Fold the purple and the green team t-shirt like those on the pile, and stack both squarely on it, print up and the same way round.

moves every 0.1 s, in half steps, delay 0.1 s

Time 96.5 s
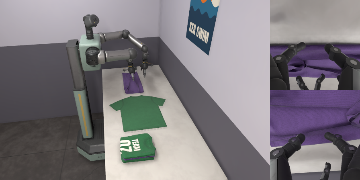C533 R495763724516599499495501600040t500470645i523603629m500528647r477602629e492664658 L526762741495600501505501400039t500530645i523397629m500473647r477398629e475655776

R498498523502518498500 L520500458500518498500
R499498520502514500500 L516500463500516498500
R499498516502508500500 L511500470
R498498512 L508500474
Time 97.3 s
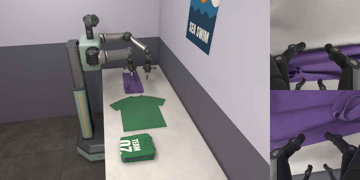C533 R495763731517599498510500600040t500470645i523603629m500528647r477602629e488666666 L533763728495600501490500401039t500530645i523397629m500473647r477398629e480657762

hold
hold
B499504504
B497515517
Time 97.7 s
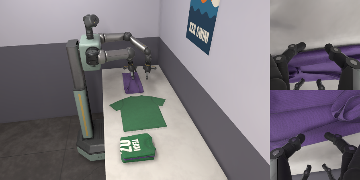C533 R495763732517599498510500600040t500470645i523603629m500528647r477602629e488666666 L533763728495600501490500401039t500530645i523397629m500473647r477398629e480657762

B493529534
B489541547
B486549556
B486550556
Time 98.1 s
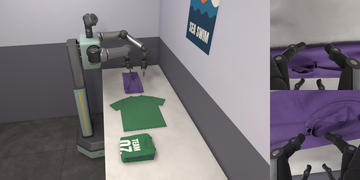C533 R483763756517599501499500600040t500470645i523603629m500528647r477602629e484666686 L521763756495600501501501400039t500530645i523397629m500473647r477398629e467657781

B488545552
B491533539
B494519524
hold
